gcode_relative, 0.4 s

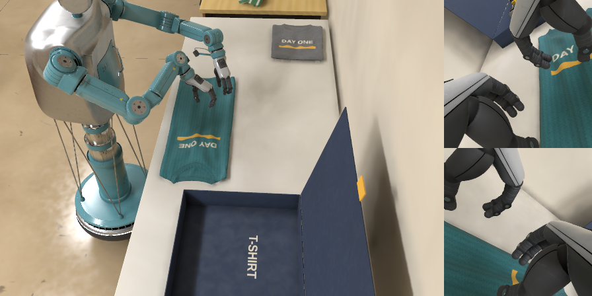R 523 -4 142, 0 0 -100, 97 -26 0, 45, tips 15 17 124, 21 76 125, 4 77 125. L 589 93 142, 0 0 -100, -58 82 0, 45, tips 15 -17 124, 21 -76 125, 4 -77 125. Base. Camera 845 -1545 1434, -12 70 -71, 99 13 -3

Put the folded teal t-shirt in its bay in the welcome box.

M100 (base) -6.7 74.4 -8.6
